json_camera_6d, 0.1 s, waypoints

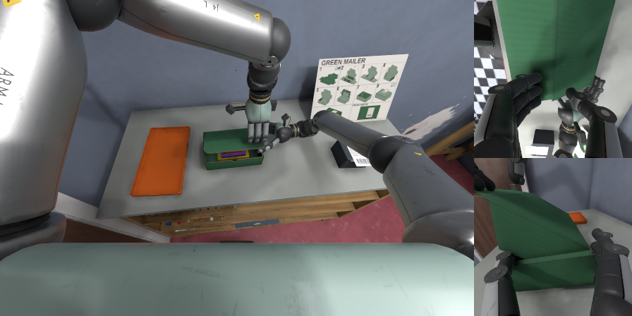R 86 -89 722, -98 18 0, -15 -81 57, 124, tips 0 -71 146, 23 70 148, 0 71 148, -23 73 147. L 62 -91 589, -1 53 85, -9 -84 53, 39, tips 0 30 145, 23 -28 146, 0 -27 146, -23 -27 146. Base. Head 0 57. Camera 1464, 0 -54 -84
{"right": {"position": [0.086, -0.089, 0.722], "rotation": [-0.097, -0.558, -0.824, -0.147, -0.811, 0.566], "gripper": 0.124, "thumb": [0.000, -0.071, 0.146], "index": [0.023, 0.070, 0.148], "middle": [0.000, 0.071, 0.148], "ring": [-0.023, 0.073, 0.147]}, "left": {"position": [0.062, -0.091, 0.589], "rotation": [-0.996, 0.070, -0.052, -0.086, -0.843, 0.531], "gripper": 0.039, "thumb": [0.000, 0.030, 0.145], "index": [0.023, -0.028, 0.146], "middle": [0.000, -0.027, 0.146], "ring": [-0.023, -0.027, 0.146]}, "base": [0.000, 0.000, 0.000], "head": [0.000, 0.994]}

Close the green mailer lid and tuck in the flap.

{"right": {"position": [0.087, -0.093, 0.719], "rotation": [-0.096, -0.568, -0.817, -0.148, -0.804, 0.576], "gripper": 0.104, "thumb": [0.000, -0.054, 0.150], "index": [0.023, 0.063, 0.150], "middle": [0.000, 0.064, 0.150], "ring": [-0.023, 0.063, 0.150]}, "left": {"position": [0.062, -0.078, 0.601], "rotation": [-0.996, 0.071, -0.050, -0.086, -0.909, 0.408], "gripper": 0.041, "thumb": [0.000, 0.031, 0.145], "index": [0.023, -0.030, 0.147], "middle": [0.000, -0.029, 0.147], "ring": [-0.023, -0.029, 0.146]}, "base": [0.000, -0.001, -0.001], "head": [0.003, 0.993]}
